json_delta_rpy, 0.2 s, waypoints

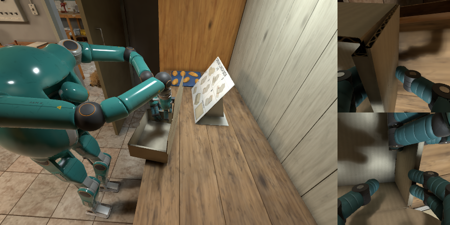R 551 105 90, 7 25 -96, -3 97 25, 39, tips 0 -28 145, 12 27 146, -12 29 146. L 502 146 32, 32 -23 -92, 16 97 -18, 6, tips 0 10 144, 12 -13 145, -12 -13 145. Base. Camera 614 -509 599, -8 78 -62, 99 11 2

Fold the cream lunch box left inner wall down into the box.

{"right": {"position": {"x": -0.5, "y": -3.6, "z": -18.6}, "rotation": {"roll": -0.9, "pitch": 0.4, "yaw": -0.1}, "grip": 0.32, "thumb": {"thumb_x": 0.0, "thumb_y": -0.1, "thumb_z": 0.0}, "index": {"index_x": 0.0, "index_y": 3.8, "index_z": 1.3}, "middle": {"middle_x": 0.0, "middle_y": -1.6, "middle_z": -0.1}}, "left": {"position": {"x": 0.7, "y": -1.7, "z": -1.1}, "rotation": {"roll": 5.1, "pitch": -0.6, "yaw": 1.8}, "grip": 0.00, "thumb": {"thumb_x": 0.0, "thumb_y": -6.0, "thumb_z": -2.5}, "index": {"index_x": 0.0, "index_y": 3.7, "index_z": -1.5}, "middle": {"middle_x": 0.0, "middle_y": 2.5, "middle_z": -1.2}}, "base": {"forward": -0.1, "left": 0.1, "turn_left": 0.0}}
